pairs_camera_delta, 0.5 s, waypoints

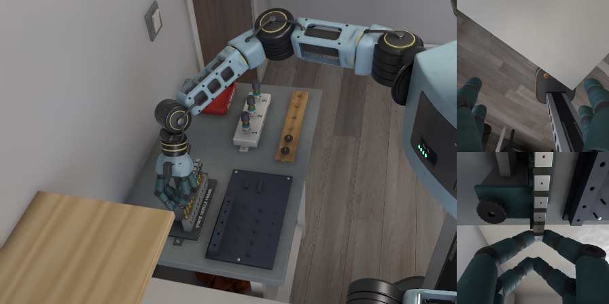R -126 124 1209, -1 93 38, 96 11 -25, 3, tips 19 -4 130, 19 16 131, -19 5 130, -19 -4 130. L 191 338 737, 11 67 73, -35 -66 66, 112, tips 19 66 131, 19 -66 131, -19 -66 131, -19 66 131. Base. Camera 1072, -11 -68 -73

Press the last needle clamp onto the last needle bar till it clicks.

R: position x=+1 y=+6 z=+6 rotation rx=+0.1 ry=+0.0 rz=+0.0 grip=-3 thumb thumb_x=+0 thumb_y=+21 thumb_z=-13 index index_x=+0 index_y=-40 index_z=-28 middle middle_x=+0 middle_y=-33 middle_z=-26 ring ring_x=+0 ring_y=+33 ring_z=-26 | L: position x=+1 y=+0 z=+0 rotation rx=+0.0 ry=-0.1 rz=+0.0 | base forward=+0 left=+0 turn_left=+0.0
